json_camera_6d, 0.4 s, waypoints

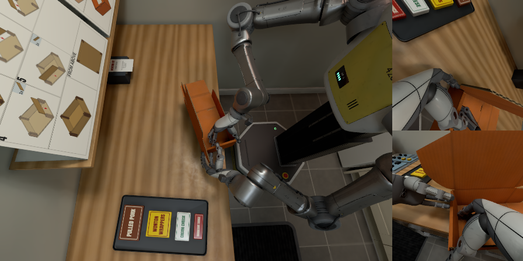R 133 54 802, 24 75 62, -96 8 27, 100, tips 9 -5 134, 24 111 135, 7 110 135, -11 110 131. L 62 83 749, -15 -83 54, 51 -53 -67, 77, tips 12 -11 134, 27 -97 135, 13 -112 134, -11 -87 131. Base. Camera 814, 3 -34 -94
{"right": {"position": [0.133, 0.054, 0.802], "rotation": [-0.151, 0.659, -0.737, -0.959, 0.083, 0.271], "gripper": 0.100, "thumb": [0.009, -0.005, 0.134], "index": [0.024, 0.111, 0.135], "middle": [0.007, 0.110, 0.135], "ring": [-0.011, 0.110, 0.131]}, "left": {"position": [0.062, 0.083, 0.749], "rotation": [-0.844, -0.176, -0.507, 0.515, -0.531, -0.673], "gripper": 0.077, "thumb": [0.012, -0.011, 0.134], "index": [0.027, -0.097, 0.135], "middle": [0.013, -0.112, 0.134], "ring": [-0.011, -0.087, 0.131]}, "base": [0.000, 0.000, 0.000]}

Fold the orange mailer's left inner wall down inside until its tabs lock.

{"right": {"position": [0.123, 0.064, 0.803], "rotation": [-0.231, 0.647, -0.727, -0.951, 0.006, 0.308], "gripper": 0.085, "thumb": [0.012, 0.013, 0.137], "index": [0.026, 0.118, 0.132], "middle": [0.006, 0.110, 0.135], "ring": [-0.011, 0.111, 0.131]}, "left": {"position": [0.054, 0.070, 0.753], "rotation": [-0.845, -0.301, -0.441, 0.534, -0.446, -0.719], "gripper": 0.061, "thumb": [0.011, -0.012, 0.134], "index": [0.025, -0.088, 0.135], "middle": [0.006, -0.091, 0.135], "ring": [-0.011, -0.087, 0.131]}, "base": [0.000, 0.000, 0.000]}
